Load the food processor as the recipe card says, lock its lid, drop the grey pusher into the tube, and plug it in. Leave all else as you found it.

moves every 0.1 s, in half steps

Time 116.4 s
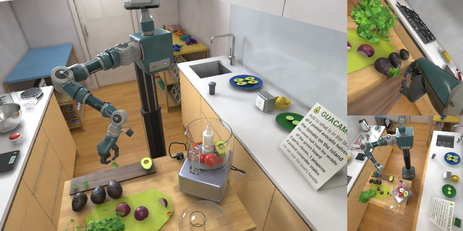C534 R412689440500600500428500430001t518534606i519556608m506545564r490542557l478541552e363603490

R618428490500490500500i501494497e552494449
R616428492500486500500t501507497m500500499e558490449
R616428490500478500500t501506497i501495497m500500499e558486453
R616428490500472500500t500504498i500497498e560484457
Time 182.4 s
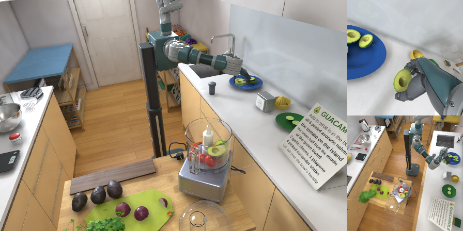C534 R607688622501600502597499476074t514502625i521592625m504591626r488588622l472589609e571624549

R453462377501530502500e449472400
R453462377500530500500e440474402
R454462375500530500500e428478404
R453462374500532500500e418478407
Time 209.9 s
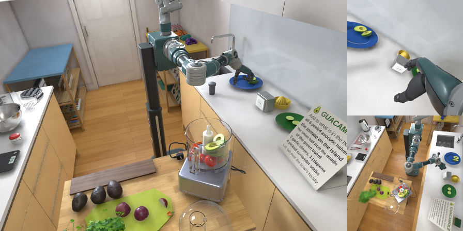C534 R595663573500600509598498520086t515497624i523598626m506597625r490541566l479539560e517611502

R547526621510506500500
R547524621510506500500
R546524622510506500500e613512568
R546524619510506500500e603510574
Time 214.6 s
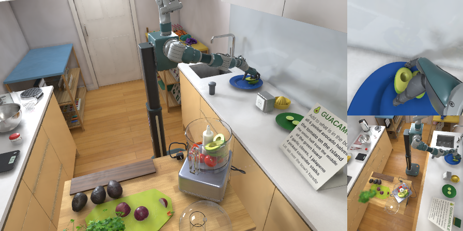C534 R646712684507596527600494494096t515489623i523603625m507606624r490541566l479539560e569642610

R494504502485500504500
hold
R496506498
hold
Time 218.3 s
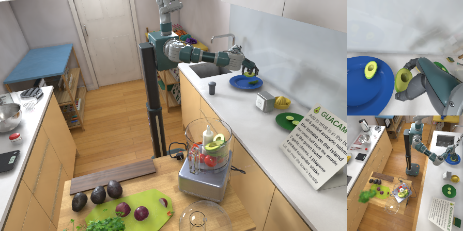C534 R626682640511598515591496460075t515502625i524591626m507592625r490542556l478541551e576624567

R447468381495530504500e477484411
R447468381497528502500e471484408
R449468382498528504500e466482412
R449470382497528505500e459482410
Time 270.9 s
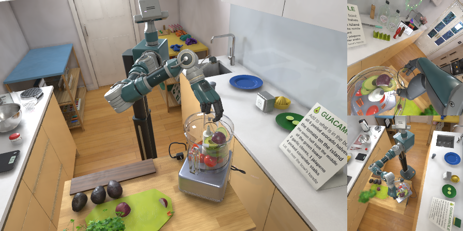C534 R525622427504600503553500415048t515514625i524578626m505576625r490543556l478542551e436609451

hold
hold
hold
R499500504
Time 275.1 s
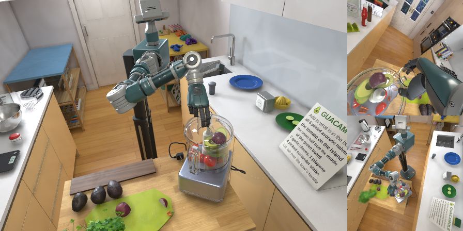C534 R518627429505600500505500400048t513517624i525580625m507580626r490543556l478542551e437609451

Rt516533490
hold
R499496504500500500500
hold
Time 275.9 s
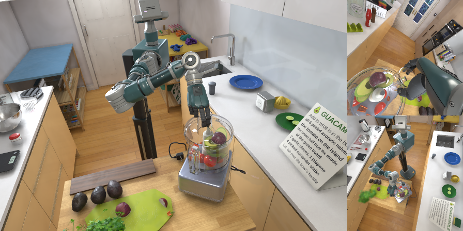C534 R518627428505600501509500400048t515516624i524580625m507579626r490543556l478542551e437609451

hold
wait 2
R497498508500510500500t509520496i497486498m499489497
R494498511500518500500t501502500i500499500m500499500
R491496514500520500500t500499500i500501500m500501500
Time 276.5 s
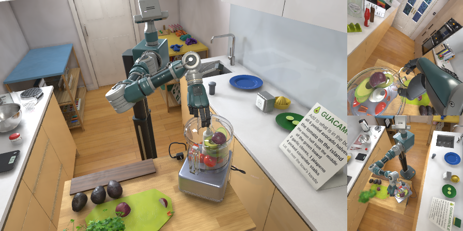C534 R518628429506600500505500400050t513516624i525582626m507581626r490543556l478542551e437609451

R490496511t502498500i499501500
Rt502497500i499500500m500499500
Rt501496500i499500500m499499500
Rt500491500i498504500m499503499r500499502l500499501
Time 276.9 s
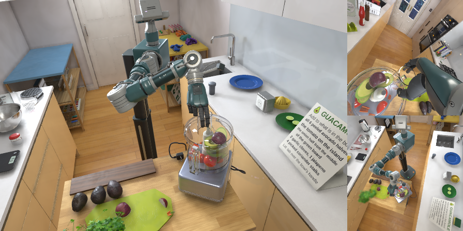C534 R518627430506600500500500400058t515513624i526586626m507585626r490543556l478542551e438609451

Rt500488500i497510500m499509499r500498506l501498505
Rt500489500i497513499m499512499r500499504l500499504
Ri499507499m500506499r500498504l501499506
Rt500498500i501499500m500500499r500499505
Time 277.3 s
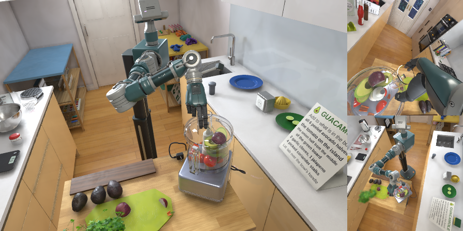C534 R517627430505600500499500400082t515500624i523599625m506596625r490541561l478540556e438609451

Ri501495500m500498500l501499504
Rl500500502
R499496504i500498500r500500502
R499482504
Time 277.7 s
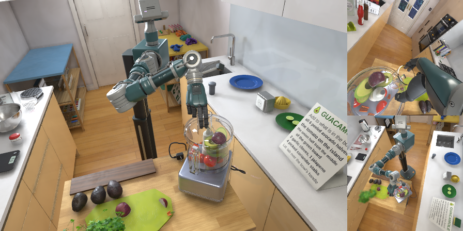C534 R517627430505600500499500400079t515500624i524594625m506594625r490540565l479539560e438609451

R499454504
R498444506
R499458508
R497476508499498502500
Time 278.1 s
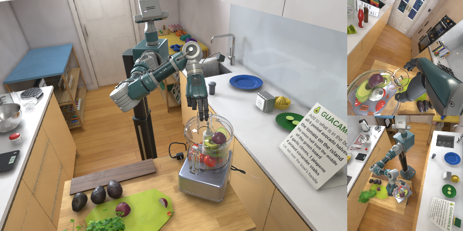C534 R517619430505600500499500400078t515500624i524594625m506594625r490540566l479539560e442608450

R495482507e499494502
R497482508498498499500
R499484508498496499500
R499484508
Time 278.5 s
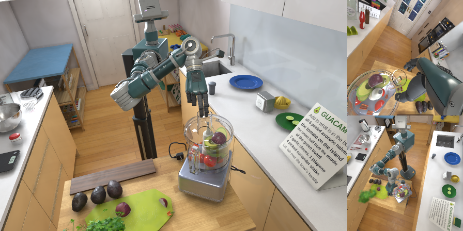C534 R517615431505600499501499400078t515500624i524594625m506594625r490540566l479539560e443607450

R499482508
R499482508500498500500
R497484508e497488503
R497486508499498502500
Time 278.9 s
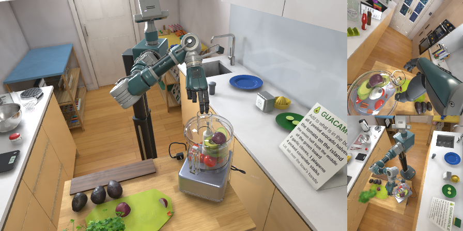C534 R517612432505600500504500400078t515500624i524594625m506594625r490540566l479539560e443604450

R497484508500498500500e494486504
R499484510500498500500e490478505
R497482509500498500500e492482504
R499484508500496500500e493490502
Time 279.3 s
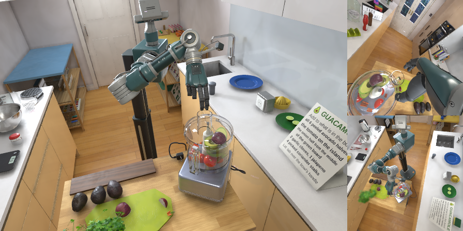C534 R518609433505600500505500400078t515500624i524594625m506594625r490540566l479539560e442599451

R499486508
R500484511500496500500
R508492543500478500500
R519502585497454501500
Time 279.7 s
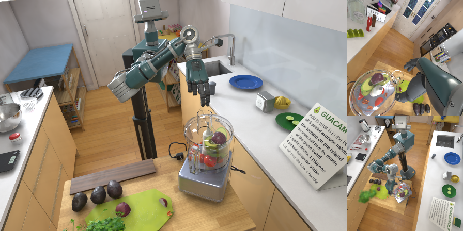C534 R519607437505600501513500401078t515500624i524594625m506594625r490540566l479539560e442598451

R524518608497442501500e497524497
R524532612499438502500e499526497
R525544610501438503500
R525546610501438503500
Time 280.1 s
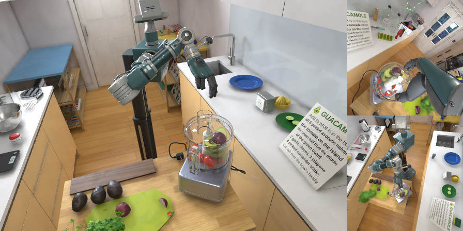C534 R524613460503600501554499416078t515500624i524594625m506594625r490540566l479539560e442601451

R525546610499438502500
R524544612500438500500
R524544612500438500500
R524544612499438502500
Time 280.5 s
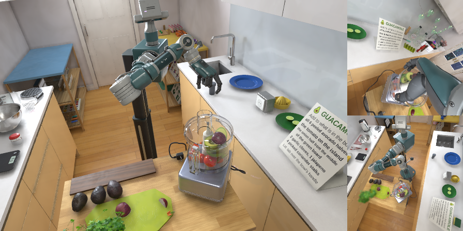C534 R530622483501600501586499449078t515500624i524594625m506594625r490540566l479539560e444600450

R526544613499438502500
R526544613502438501500e529476502
R524546614502436501500e537470504
R524546614500436500500e549464506
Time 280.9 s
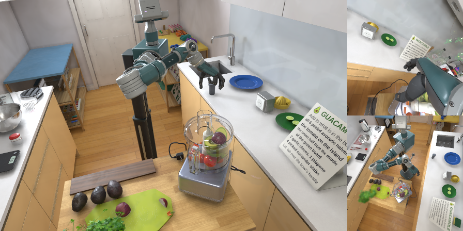C534 R535632506499600500600501492078t515500624i524594625m506594625r490540566l479539560e452593451

R525546617500438500500
R526548619501440498500
R528550624501442498500
R528550626501448498500e613466540
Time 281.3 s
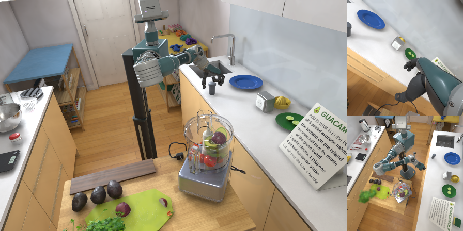C534 R541642530500600499594501535078t515500624i524594625m506594625r490540566l479539560e471585455

R527550628503456499500e622470556
R526552630502462501500
R526552630503470499500
R526552630503480499500e623512584
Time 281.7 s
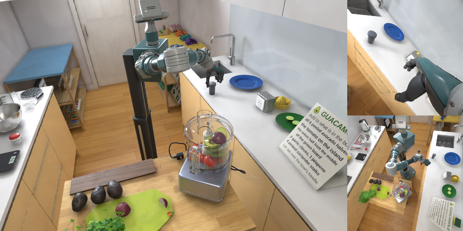C534 R547652553499600499581501558078t515500624i524594625m506594625r490540566l479539560e499580470

R526550630503486499500e616518598
R526550630501490498500e607528601
R526550630501492498500e596540608
R527550628503492499500e582546611
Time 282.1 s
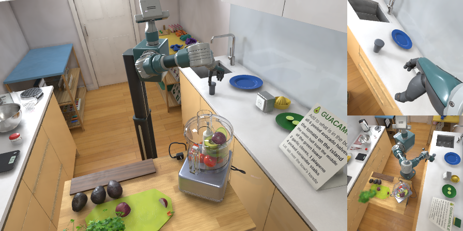C534 R554664583499600498575501567078t515500624i524594625m506594625r490540566l479539560e523585492

R527550628503492499500e568548613
R527550628503492499500e557550615
R525548623501492498500
R524544612501494496500e533572592
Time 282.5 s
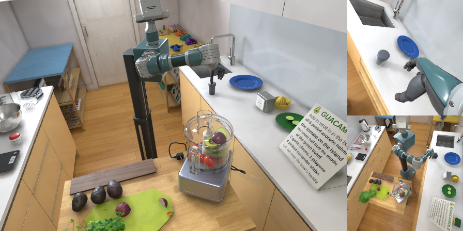C534 R560673606499600499571501571078t515500624i524594625m506594625r490540566l479539560e535594516

R518534587501496496500e522580565
R513522560503496499500e512574538
R508510532e505550517
R502506513e502536505
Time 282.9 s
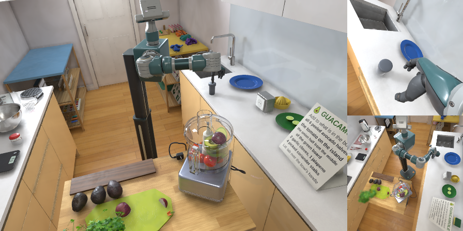C534 R564680623500600499568501574078t515500624i524594625m506594625r490540566l479539560e538608526

hold
hold
hold
hold
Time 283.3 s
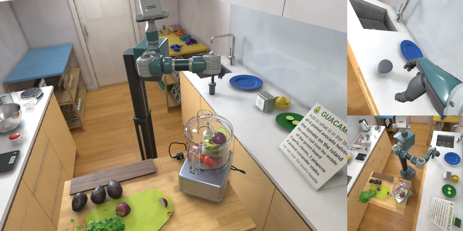C534 R564681623500600499568500573078t515500624i524594625m506594625r490540566l479539560e538611526

hold
hold
R498498499
R497500497
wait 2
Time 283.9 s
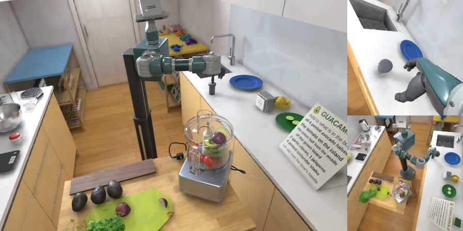C534 R564681623500600500568500573078t515500624i524594625m506594625r490540566l479539560e538611526

hold
B499502500
B493511500
B485524499
B478535499
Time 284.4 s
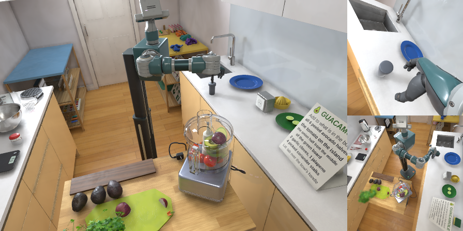C534 R563681626500600500568500573078t515500624i524594625m506594625r490540566l479539560e537611531

B476539500
B480533501
B488520500
hold
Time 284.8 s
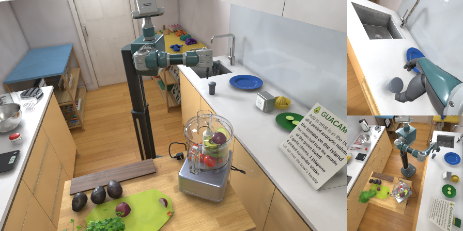C534 R556681645500600499568501574078t515500624i524594625m506594625r490540566l479539560e532611546

hold
hold
hold
hold
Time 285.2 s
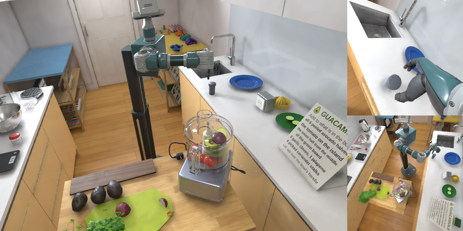C534 R558681641500600500568500573078t515500624i524594625m506594625r490540566l479539560e532611545

hold
hold
hold
hold
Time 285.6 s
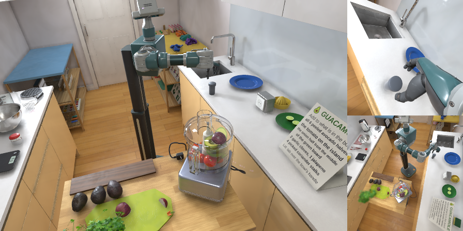C534 R557681643500600499568500573078t515500624i524594625m506594625r490540566l479539560e532611546

hold
E509498
E533494
E565489
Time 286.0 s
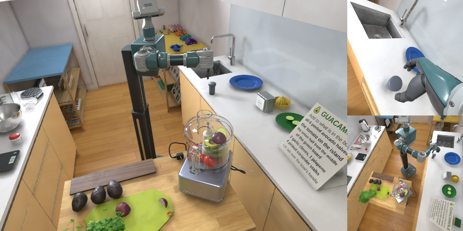C534 R557681642500600499568500573078t515500624i524594625m506594625r490540566l479539560e532611546

E594485
E608482
E601483
E575488
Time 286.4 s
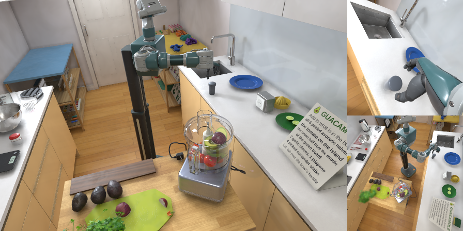C534 R557681642500600499568500573078t515500624i524594625m506594625r490540566l479539560e532611546

hold
hold
hold
hold
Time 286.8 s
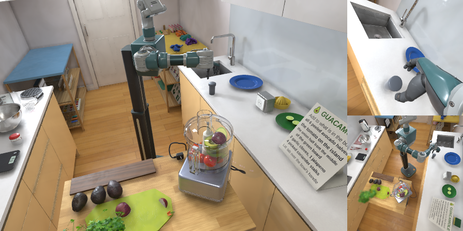C534 R557681643500600499568500573078t515500624i524594625m506594625r490540566l479539560e532611546

hold
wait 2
R500526500e498542494
R502552496500502500500e493584488
R502562496e489592488
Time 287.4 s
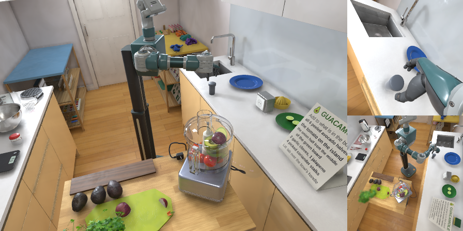C534 R558684642500600499568500573078t515500624i524594625m506594625r490540566l479539560e531619545

R502554499502502499500e487576492
R498546501e485566493
R498536501e485560496
R497522500e488544497
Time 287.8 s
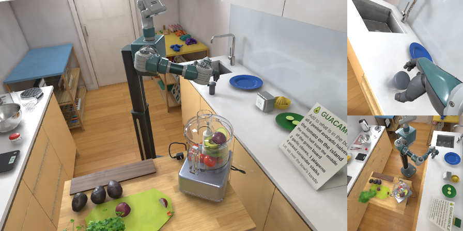C534 R558696642500600500569500573078t515500624i524594625m506594625r490540566l479539560e528634544

R497510500e492526499
Re496510498
hold
hold
hold
